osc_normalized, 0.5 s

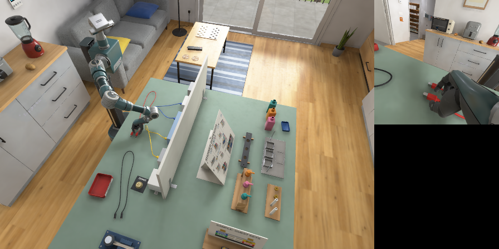R 430 -426 875, -9 -45 -89, -99 -8 14, 12, tips 15 27 124, 15 66 125, 7 43 74, -10 40 66, -22 39 59. Base. Camera 1097 -1254 2289, -18 57 -80, 96 29 -1

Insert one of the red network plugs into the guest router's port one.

[0.003, -0.017, -0.032, 0.000, 0.000, 0.000, 0.76, 0.000, 0.000, 0.000, 0.000, -0.013, 0.001, 0.000, 0.000, 0.000, 0.000, 0.000, 0.000, 0.000, 0.000, 0.000, 0.000, 0.000, 0.000]
